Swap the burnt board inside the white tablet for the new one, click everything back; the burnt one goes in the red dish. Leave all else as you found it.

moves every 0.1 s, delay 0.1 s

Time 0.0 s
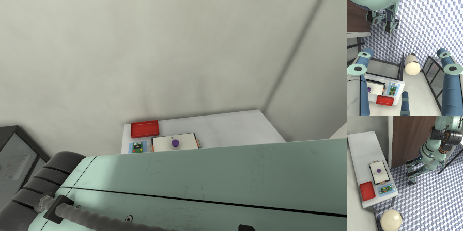C543 R475605270499600500400499509142t500418647i571541647m429541647e552510244

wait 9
R501501502t500501500i499500500m501500500
R508504511500499500500t500512500i490494500m510494500
R515509522
R521512532500498500500t500510499i491495499m509495499
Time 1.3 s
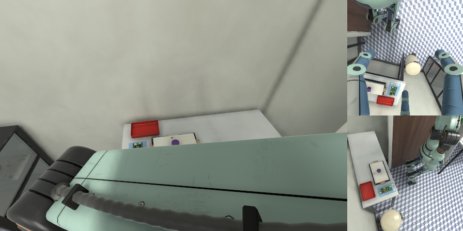C543 R477606273499600500400499508132t500426647i564537647m436537647e553510244

R525514537500497500500t500507499i491495499m509495499
R527516539500496500500t500506500i490495500m510494500
R528516540501496499500t500505500i490494500m510494500
R527516540501496499500t500506500i489494500m511494500
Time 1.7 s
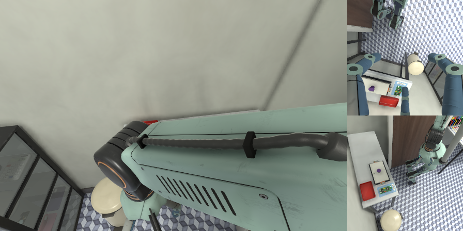C543 R489613289499600499400499503108t500436647i553531647m447530647e553510245

R526515539501495500500t500507500i490494500m510494500
R527516541501495500500t500508500i490494500m510494500
R527515540501495499500t500509500i490494500m510494500
R527516540501495499500t500509500i491495500m509495500
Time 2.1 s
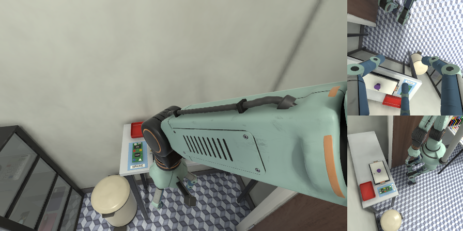C543 R501619307499600499400499496083t500445647i540523647m460523647e550511250

R526516540501495500500t500509500i496497500m504498500
R527516540500496499500t500511500i497498500m503498500
R527516540501496499500t500504500i494497499m506497499
R526516541501496500500t500516497i476487492m524486492
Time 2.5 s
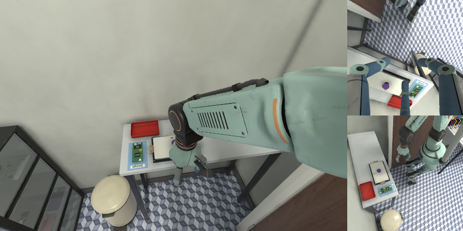C543 R513626324500600499401499490065t500457647i534519647m466520647e547515259

R525515538501497500500t500505499i494497499m506497499
R522513533501498499500t500502501i507504502m493504502
R517510525501498499500
R509505513
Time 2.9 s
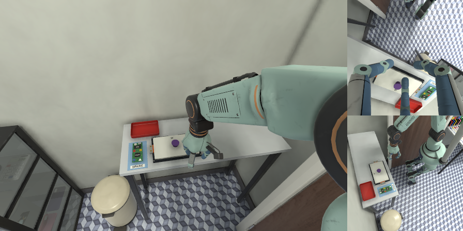C543 R523632339500600499401500485052t500463646i528517646m472516646e546520271

Ri503501500
hold
hold
B501501500
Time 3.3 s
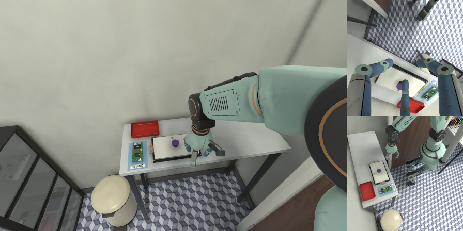C543 R525633342500600500401500484059t500462647i533519646m467519647e546521273

B506505500
B516512500
B527520500
B535526500
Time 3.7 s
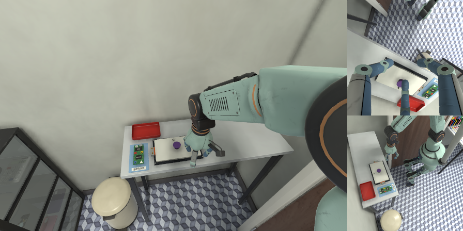C543 R525633342500600501401500484059t500462647i533519646m467519647e547521272

B537528500
B536528500
B532524500
B524518500
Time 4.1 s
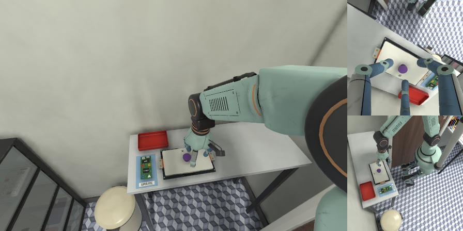C543 R525633342500600500401500484059t500462647i533519646m467519647e548521271

B512510500
hold
hold
hold
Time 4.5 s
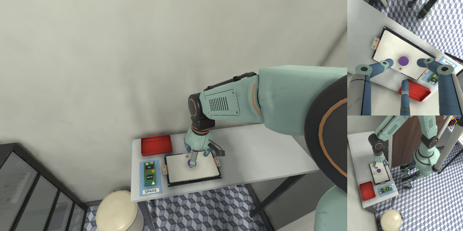C543 R525633342500600500401500484059t500462647i533519646m467519647e546521273

hold
hold
hold
R499510502t500506500i496498500m505497500
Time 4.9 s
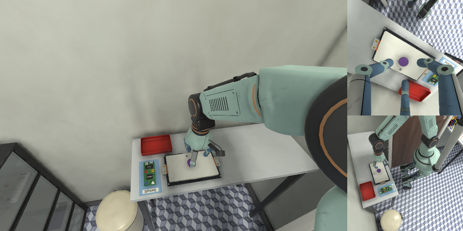C543 R525633341500600500401500484059t500462647i533519646m467519647e546521273

R498520505
R496529508t500506500i496498500m505497500
R496534509500501500500i496498500m504498500
R496535508t500505498i494497498m506496498
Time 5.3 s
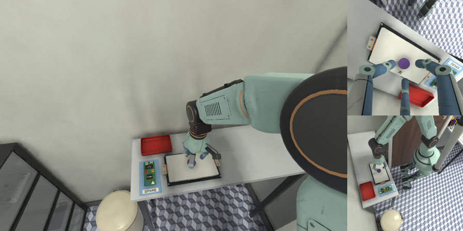C543 R524643344500600500401500485048t500469647i529517646m472516647e545525278

R497531507t500515494i482490493m518489492
R498524505t500499500i499500500m499500500
R499516502m495503502
R500513499t500492503i507505504m490505505
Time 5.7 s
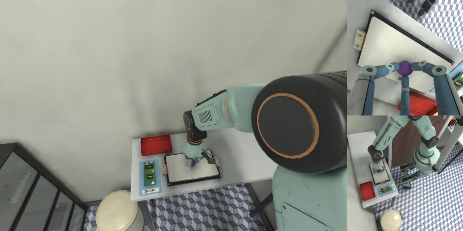C543 R523654347500600500401500485033t500474645i521512644m480512644e542531287

Rm494503502
Ri501500501m497502502
hold
Rt500506500i496497500m504498501
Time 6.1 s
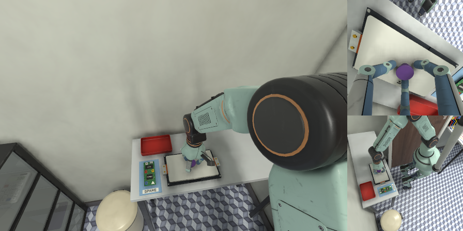C543 R523656347500600500401500485044t500469647i526515647m474515646e541532288

Rt500512500i490494500m510494500
Rt500512500i489494500m511494500
Rt500506498i493496497m508495497
Rt500517491i480488487m519489488
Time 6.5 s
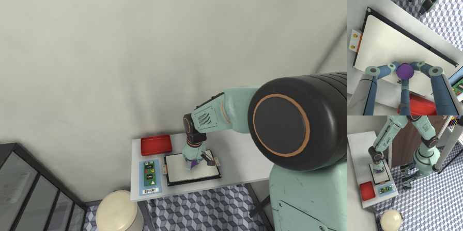C543 R523656347500600500401500485027t500478648i518511647m482510647e541532288

Rt500527483i469481474m531483475
Rt500529481i467479471m533481472
R499496500t500528483i468480473m531482474
R499492500
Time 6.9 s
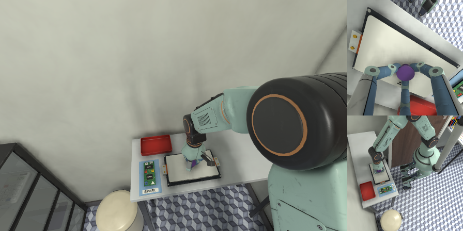C543 R523657347501600500401501485020t500481645i516510644m485509644e541533288

R499489499t500527484
R499487499
R500489500
R500489501
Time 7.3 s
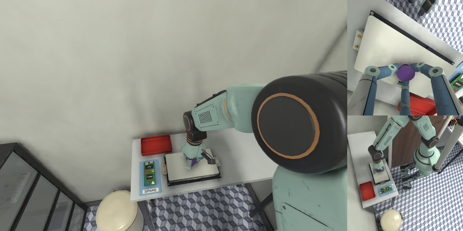C543 R523653347500600500401500485020t500482644i516510644m485509644e542531286

R500493500
hold
hold
R515499503t500524486i471480476m528483478
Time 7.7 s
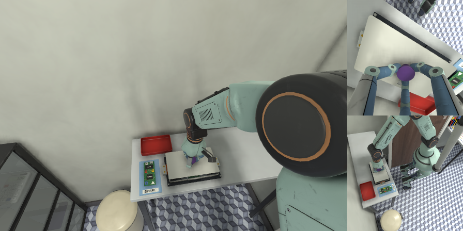C543 R523650347500600500401500485020t500482644i516510644m485509644e542530285

R531498506t500519490i476483483m523486484
R543499507t500516492i480485486m519488488
R548500508t500514494i483486489m516490490
R550500509t500512494i485487490m515491491
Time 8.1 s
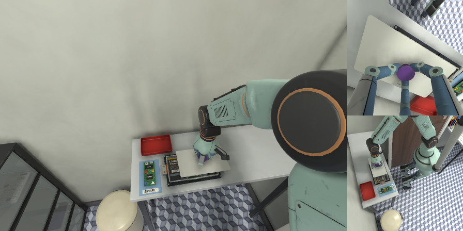C543 R537650349500600500401500485021t500481644i516510645m485509644e547529285

R551500510t500511495i486488491m513492492
R552500509t500510496i487489492m512492493
R551499509t500509496i488490493m511493494
R551500509
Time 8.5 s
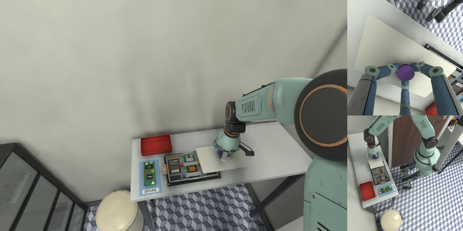C543 R560650353500600500401500485021t500481645i516510645m485509644e556530287

R550502509i489490493m510494494
R546511508t500509497m510494495
R537521506
R521524504t500508497
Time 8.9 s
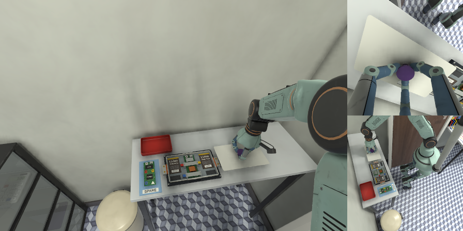C543 R581653356500600500401500485022t500480645i517510645m484509644e565534290

R507521502i490490494
R501513500
R499504500500500500500m509495495
hold
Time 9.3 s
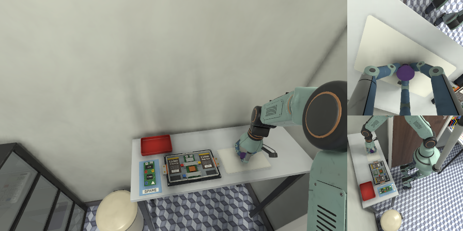C543 R585660357500600500401500485022t500480645i517510645m484509644e568539295

R500501500
Rt500506498i492493496m507496497
Rt500502499i497497499m502498499
Rt500499500i501500500m499501500
Rt500497500i503502500m497502500
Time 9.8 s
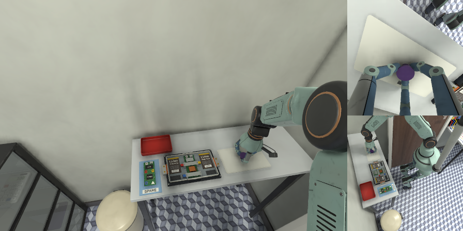C543 R585660357500600500401500485023t500480645i517510645m484509645e568539295

Rt500495500i505502500m496503500
Rt500491501i508504501m492505501
Rt500490502i509505502m490506502
Rt500490503i509505503m490506503
Rt500492503i508504503m491505503
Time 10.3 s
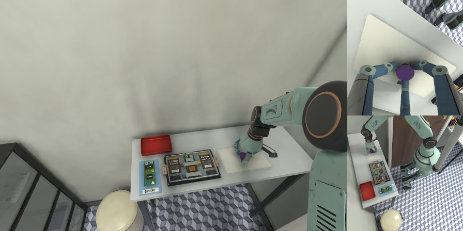C543 R585660357500600500401500485036t500473645i523513645m478513645e568539295

R499496500i504503502m495503502
R499490500t500504499i494497498m505497499
R500483500t500513496i485492494m515491495
R500479500t500515495i482490493m518489493
